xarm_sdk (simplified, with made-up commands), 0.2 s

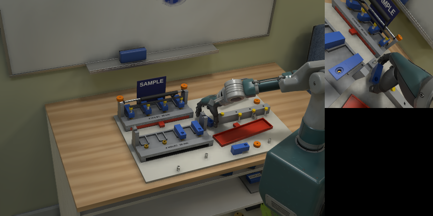R 587 -236 40, 0 0 -100, 100 -7 0, 80, tips 15 -1 124, 24 94 126, 7 94 125, -10 41 66, -21 39 60. Camera -320 953 1197, 56 -57 -60, -69 -72 4
arm.set_servo_cartesian([587.3, -236.5, 39.5, -179.8, 0.2, 85.8])
arm.set_gripper_position(707)
arm.move_thumb(15.0, -0.9, 124.4)
arm.move_index(24.2, 94.3, 125.6)
arm.move_middle(6.8, 93.6, 125.3)
arm.move_ring(-9.7, 40.7, 66.4)
arm.move_little(-21.0, 38.8, 59.5)

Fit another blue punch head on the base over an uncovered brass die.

arm.set_servo_cartesian([587.3, -236.5, 39.7, -179.8, 0.2, 85.8])
arm.set_gripper_position(625)
arm.move_thumb(15.0, 4.1, 124.4)
arm.move_index(23.3, 90.3, 125.6)
arm.move_middle(5.8, 88.6, 125.3)
arm.move_little(-20.8, 38.8, 59.6)
